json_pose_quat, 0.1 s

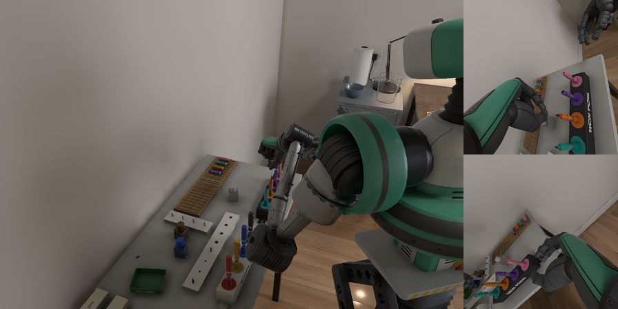R 584 25 104, -45 84 -30, 86 32 -40, 27, tips 15 26 124, 24 68 125, 6 67 125, -10 40 66, -22 39 60. L 467 211 164, 12 25 -96, -99 3 -12, 0, tips 16 -40 122, 18 -52 122, 6 -44 73, -10 -40 65, -21 -40 58. Base. Camera -469 573 840, 82 -20 -54, -24 -97 0
{"right": {"position": [0.584, 0.025, 0.104], "rotation": [0.562, -0.551, -0.587, -0.190], "gripper": 0.027, "thumb": [0.015, 0.026, 0.124], "index": [0.024, 0.068, 0.125], "middle": [0.006, 0.067, 0.125], "ring": [-0.010, 0.040, 0.066], "little": [-0.022, 0.039, 0.060]}, "left": {"position": [0.467, 0.211, 0.164], "rotation": [0.131, -0.696, 0.704, 0.046], "gripper": 0.000, "thumb": [0.016, -0.040, 0.122], "index": [0.018, -0.052, 0.122], "middle": [0.006, -0.044, 0.073], "ring": [-0.010, -0.040, 0.065], "little": [-0.021, -0.040, 0.058]}, "base": [0.000, 0.000, 0.000]}

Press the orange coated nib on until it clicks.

{"right": {"position": [0.584, 0.025, 0.105], "thumb": [0.015, 0.025, 0.124], "little": [-0.022, 0.040, 0.059]}, "left": {"position": [0.466, 0.212, 0.157], "rotation": [0.039, -0.736, 0.676, 0.016], "thumb": [0.015, -0.032, 0.124], "index": [0.016, -0.062, 0.125], "middle": [0.006, -0.044, 0.075], "ring": [-0.010, -0.040, 0.067], "little": [-0.021, -0.040, 0.059]}}
